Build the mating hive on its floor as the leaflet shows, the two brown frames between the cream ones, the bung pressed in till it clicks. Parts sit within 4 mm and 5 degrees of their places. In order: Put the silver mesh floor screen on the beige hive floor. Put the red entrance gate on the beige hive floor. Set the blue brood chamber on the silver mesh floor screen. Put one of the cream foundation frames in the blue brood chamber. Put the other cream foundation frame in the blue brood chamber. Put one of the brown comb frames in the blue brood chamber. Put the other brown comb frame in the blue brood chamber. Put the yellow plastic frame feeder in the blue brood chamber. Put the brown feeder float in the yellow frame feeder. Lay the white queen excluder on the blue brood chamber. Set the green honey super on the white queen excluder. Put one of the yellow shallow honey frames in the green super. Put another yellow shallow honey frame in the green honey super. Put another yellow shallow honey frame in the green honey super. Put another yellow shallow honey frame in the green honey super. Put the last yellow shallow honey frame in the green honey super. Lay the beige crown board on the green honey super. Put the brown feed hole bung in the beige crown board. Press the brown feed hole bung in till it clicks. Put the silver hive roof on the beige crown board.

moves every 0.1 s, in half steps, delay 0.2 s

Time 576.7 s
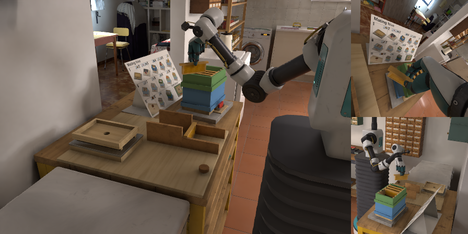C525 R525567550498600507473493596010t515534624i523559626m506559625r490543556l478541551e581577492

R548486570501538496500
R545492557501532496500
R536496542500524498500
R526498524500516498500
R512498509
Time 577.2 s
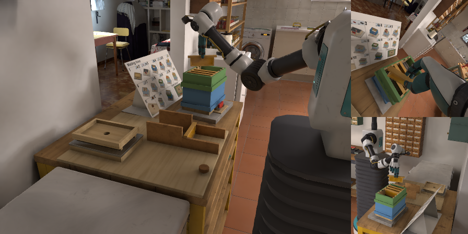C525 R536565567502600505502495600010t515534624i523559626m506559625r490543556l478541551e582569499

hold
hold
hold
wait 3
R503494495
hold
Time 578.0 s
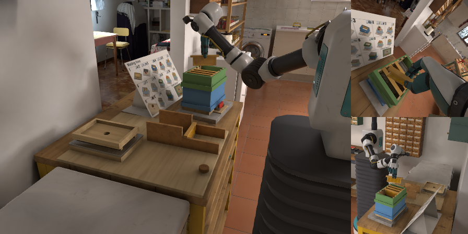C525 R538565569503600506505494600010t515534624i523559626m506559625r490543556l478541551e582568499

hold
Rt502525490i498485494
hold
hold
B499499505
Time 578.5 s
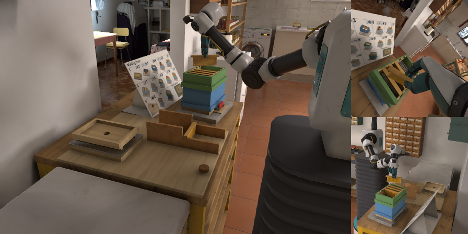C525 R538565568503600506505494600010t514533624i523559625m506559625r490543556l478541551e582568499

B494495519
B488489537
B484485551
B482483557
B483484555
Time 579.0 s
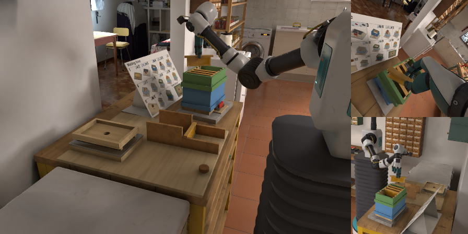C525 R526565564502600506496494600010t514533624i523558625m506559625r490543556l478541551e578568500

B486487546
B491492528
R495496493500500500500
hold
hold
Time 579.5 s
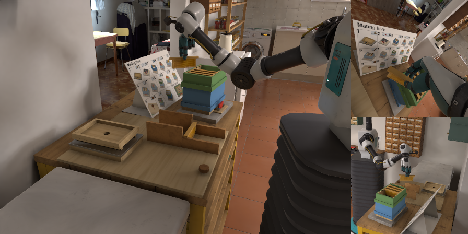C525 R512565556501600506483494598010t514533624i523558625m506559625r490543556l478541551e570568498

hold
Rt504526490
hold
hold
hold
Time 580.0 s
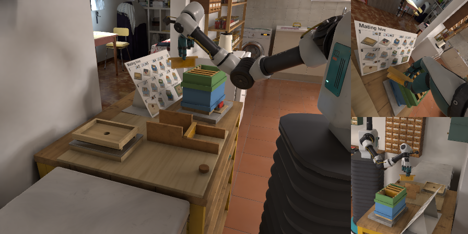C525 R512565556501600506483495598010t514533624i523559625m506559625r490543556l478541551e571568499

hold
hold
R514498511500506500500
R528500531500514500500
R546500551502524502500
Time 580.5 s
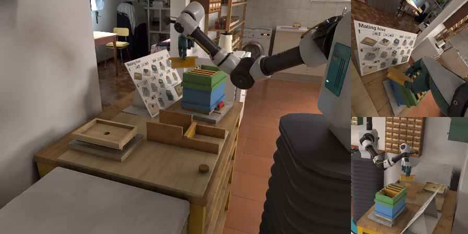C525 R513565556501600506484495599010t514533624i523559625m506559625r490543556l478541551e571568499

R556502563502532502500
R565504569502536502500
R566504572502536502500
R568504572502536502500
R569506570502536502500
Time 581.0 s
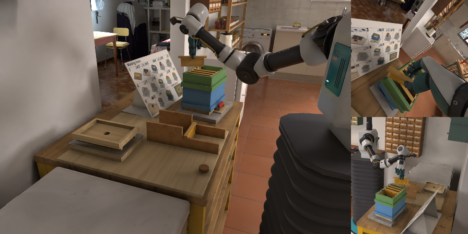C525 R527567573501600506511494599010t514533624i523559625m506559625r490543556l478541551e579564507

R570510566503536503500
R567514559503532503500
R555514547502526502500
R538510531502518502500
R520504512502510500500
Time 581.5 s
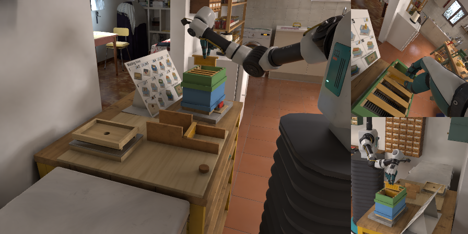C525 R544571591501600507541494591010t514533624i523559625m506559625r490543556l478541551e586559513

hold
hold
hold
hold
hold
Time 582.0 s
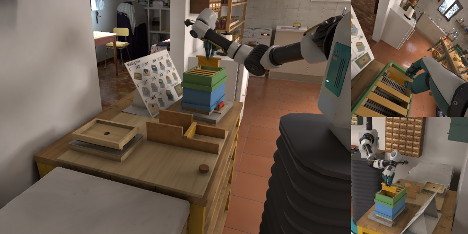C525 R545572592501600507544493590010t514533624i523559625m506559625r490543556l478541551e587559513

hold
R502510498
R502524498500502500500
R502540498498502502500
R502548498
R502544498
R503532497498502500500t505526490
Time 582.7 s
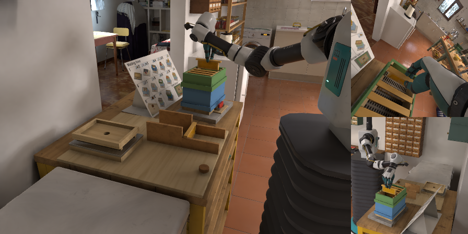C525 R545579592501600506544494589010t514533624i523559625m506559625r490543556l478541551e589561513

R503514497
hold
R501496496
hold
hold
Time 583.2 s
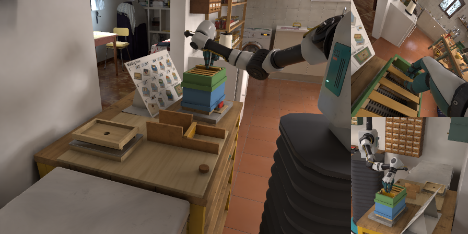C525 R545585593501600505545495589010t515533624i523559625m506558625r490543556l478541551e589563512

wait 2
R497498493502496500500
R494500490
R497502493
R501504496500498502500
R504504499
R505502503t503526490m500489495
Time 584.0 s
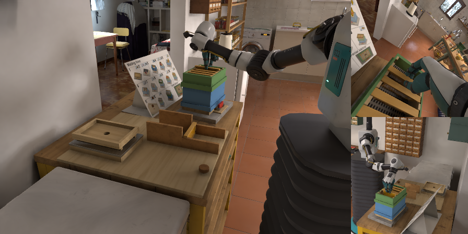C525 R544586592501600506544494590010t515533624i523559625m506558625r490543556l478541551e590564512

R507502506
R507502506
R510500500
R511500494
R508498491
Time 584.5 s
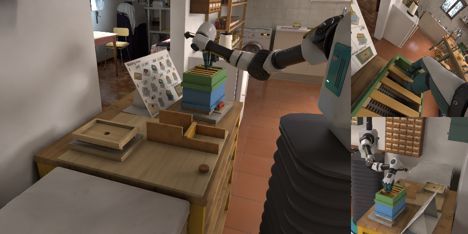C525 R545587593500600506543495590010t516533624i523559625m507558625r490543556l478541551e591563513

R504500491
R500498490
R498496489
R499496494
R502496500
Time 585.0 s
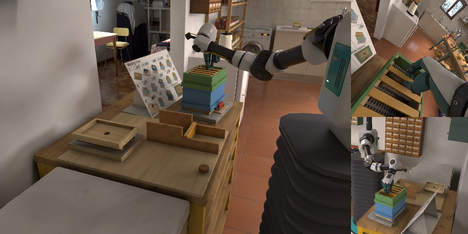C525 R546587592500600506543495590010t516533624i524559625m507558625r490543556l478541551e593564513

R500498502
hold
hold
hold
hold
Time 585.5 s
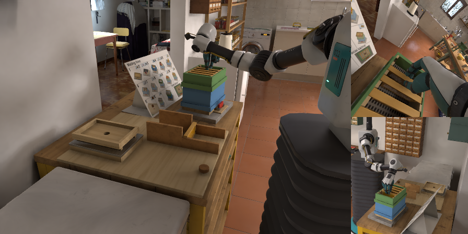C525 R546588592500600506543495590010t515533624i523559625m507558625r490543556l478541551e592564513

Rt501513496i499492498m499494498
Rt499500500i500499500m500499500
Rt500498500i500502500m500502500
Rt500497500i500503500m500503500
R501496496
Ri500502500m500502500
hold
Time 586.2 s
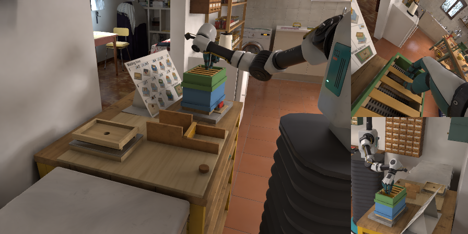C525 R546588593500600506543495590016t515530625i524561626m507561625r490543556l478541551e592564513

hold
R503488497
R503470497
R495456487500496498500r500499502l500499501
R482452470500486498500t500501500r500498504l500499503
R468458448499474496500m500501500r500497505
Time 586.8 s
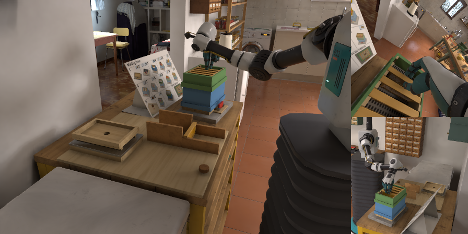C525 R545583592500600506542495591018t515530625i524563626m507562625r490543556l478541551e591563513

R463468433499466494500r500499506l501499506
R458480421499462494500l500500504
R460488420499462496500m499500500r500500504l500500503
R462494418497462495500l500500502
R466500419499462496500r500500502
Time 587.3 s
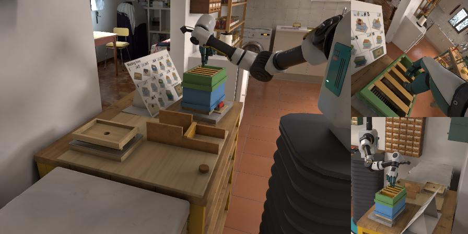C525 R536577578503600506518493598017t515530625i524563626m507563625r490541563l478540557e594567512

R467506417499460496500r500500502
R469512418498460498500l501500501
R471516416497462497500
R475520417498462498500l501499501
R475526415498462498500
